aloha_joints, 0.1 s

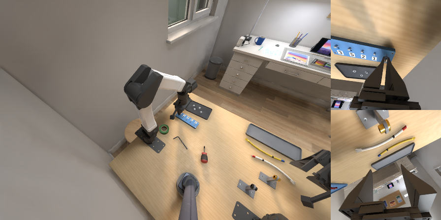R joints -20 -25 129 42 67 -4, 319 -328 123, 61 19 -77, 6 95 29, 75. L joints 9 -4 128 42 92 9, 309 260 32, 23 -1 -97, -1 100 -1, 9. Camera -101 48 639, 48 39 -78, 63 -78 0
[0.149, -0.066, 2.237, 0.741, 1.597, 0.156, 0.12, -0.356, -0.429, 2.258, 0.735, 1.165, -0.071, 1.00]

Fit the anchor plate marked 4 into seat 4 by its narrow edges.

[0.149, -0.066, 2.242, 0.736, 1.598, 0.159, 0.00, -0.356, -0.429, 2.258, 0.735, 1.165, -0.071, 1.00]
